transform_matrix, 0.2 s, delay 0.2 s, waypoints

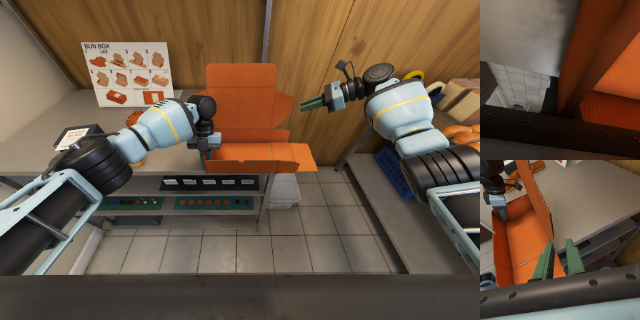R 713 -237 991, 25 80 -54, 95 -30 -1, 19. L 553 122 847, -41 1 -91, 0 -100 -1, 9. Base. Head 0 50. Camera 185 0 1315, 64 0 -77, 0 -100 0
right matrix: 0.173 0.954 0.246 0.713 0.517 -0.300 0.802 -0.237 0.838 -0.012 -0.545 0.991; gripper: 0.019
left matrix: 0.912 -0.003 -0.410 0.553 0.003 -1.000 0.012 0.122 -0.410 -0.012 -0.912 0.847; gripper: 0.009
base: 0.000 0.000 0.000
head: -0.001 0.874

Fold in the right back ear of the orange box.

right matrix: 0.618 0.718 0.320 0.718 0.250 -0.565 0.786 -0.252 0.746 -0.405 -0.529 0.961; gripper: 0.000
left matrix: 0.884 -0.005 -0.468 0.549 0.007 -1.000 0.023 0.125 -0.468 -0.024 -0.883 0.837; gripper: 0.006
head: 0.002 0.873
